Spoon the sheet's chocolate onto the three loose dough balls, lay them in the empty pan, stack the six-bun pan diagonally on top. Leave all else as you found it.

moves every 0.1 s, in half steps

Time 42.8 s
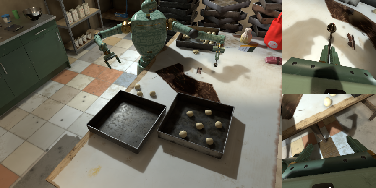C541 R421781681553568450431500428110e369747777 L663784689472559425407501536010e610729723

L386466492508504497500
L385470489507506499500e393466455
L386472487507506499500
L387474479507504499500
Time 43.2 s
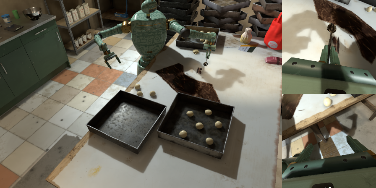C541 R421781681553568450431500428110e369747777 L639777687472564429407501538010e587721713

L394476471507504499500
L416476462507504499500
L445478459505504498500
L471486474503502499500
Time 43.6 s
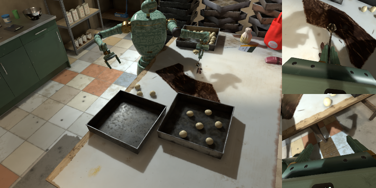C541 R421781681553568450431500428110e369747777 L622772679471568433408500540010e568718710

hold
L500498500
hold
L500498500
